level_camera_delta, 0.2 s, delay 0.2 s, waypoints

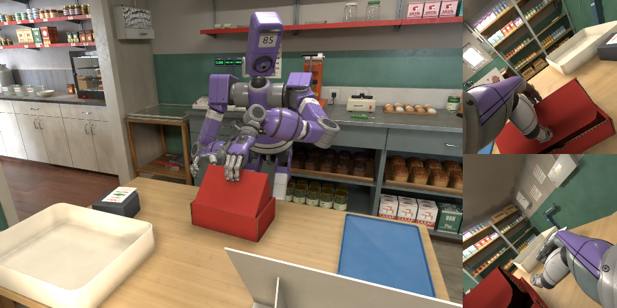R -118 451 1054, 0 20 -98, -99 -14 -3, 32, tips 15 23 124, 21 70 126, 4 70 126, -12 71 122. L 0 419 937, -8 99 -15, 45 17 88, 63, tips 15 -8 124, 21 -86 125, 4 -86 125, -13 -85 121. Base. Camera 580, -1 34 94, 100 3 0

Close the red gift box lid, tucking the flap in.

R452485529516474506499t500500500i500501500r500500500 L496528493488500506479t500493500i500506500m500505500r500504500 B500500500
